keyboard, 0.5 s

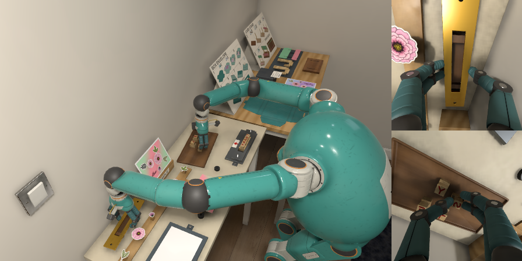R 2 938 1071, -1 100 0, 20 0 -98, 12, tips 0 -15 145, 12 14 146, -12 16 146. L -292 954 669, -3 100 1, -94 -3 34, 43, tips 0 30 145, 12 -30 147, -12 -30 147. Base. Camera 976, -2 62 78, 100 3 0

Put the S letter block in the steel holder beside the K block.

R> x12 thumb 0 2 -1 index 0 -2 -1 middle 0 -2 -1 L> x15 thumb 0 1 0 index 0 -1 0 middle 0 -1 0
